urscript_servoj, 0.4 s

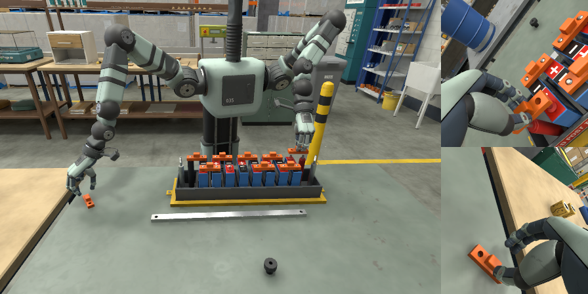R joints 155 44 -38 110 20 15 9, 335 -604 56, 1 0 -100, 36 -93 0, 28, tips 13 19 104, 20 59 105, 6 60 105, -8 34 55. L joints 148 23 39 132 35 11 -8, 446 106 165, 0 -1 -100, -97 26 0, 9, tips 13 -28 105, 20 -49 105, 5 -50 105, -9 -36 47. Torso joints 786. Base. Camera 1094 -395 572, -84 28 -47, 31 95 2
servoj([2.7049, 0.7675, -0.6602, 1.9250, 0.3488, 0.2699, 0.1562]) # right
rq_move(168) # right
set_thumb([0.013, 0.019, 0.104]) # right
set_index([0.020, 0.059, 0.105]) # right
set_middle([0.006, 0.060, 0.105]) # right
set_ring([-0.008, 0.034, 0.055]) # right
servoj([2.5815, 0.4010, 0.6761, 2.3014, 0.6179, 0.1873, -0.1399]) # left
rq_move(227) # left
set_thumb([0.013, -0.028, 0.105]) # left
set_index([0.020, -0.049, 0.105]) # left
set_middle([0.005, -0.050, 0.105]) # left
set_ring([-0.009, -0.036, 0.047]) # left
set_torso([0.786])
set_base([0.000, 0.000, 0.0000])

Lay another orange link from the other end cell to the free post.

servoj([2.6823, 0.7890, -0.6546, 1.9153, 0.3404, 0.2883, 0.1513]) # right
set_thumb([0.013, 0.018, 0.104]) # right
set_index([0.020, 0.058, 0.105]) # right
set_ring([-0.008, 0.034, 0.054]) # right
servoj([2.5618, 0.3782, 0.6758, 2.2989, 0.6273, 0.2000, -0.0893]) # left
rq_move(255) # left
set_thumb([0.015, -0.047, 0.098]) # left
set_index([0.018, -0.040, 0.102]) # left
set_middle([0.005, -0.043, 0.101]) # left
set_ring([-0.009, -0.036, 0.046]) # left
set_base([0.000, 0.000, 0.0003])
